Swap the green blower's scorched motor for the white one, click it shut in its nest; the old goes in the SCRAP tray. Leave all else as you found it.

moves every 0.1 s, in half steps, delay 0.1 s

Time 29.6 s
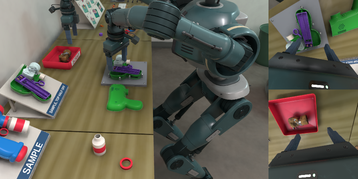C537 R422624517500600500504500600093e487568556 L483629457499600509435507424081e519556389

L501508451505534503500
L501506451505534503500
L501506451505536505500
L499506451503536505500
L499508451503534505500
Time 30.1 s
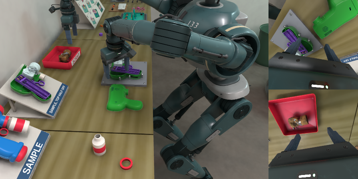C537 R422624517500600500505500600093e487568556 L483630443499599514413506451081e523561374

L501508451505534505500e525516455
L501506449505534505500
L499506451504534507500
L500506455504534507500
L501506461503534505500
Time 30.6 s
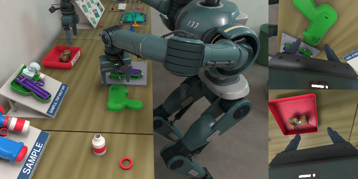C537 R422624517500600500505500600093e487568556 L483632430499598519402502481081e530567362

L501504469503532505500
L500502484501520504500
L499500494500508502500
L500500500
hold
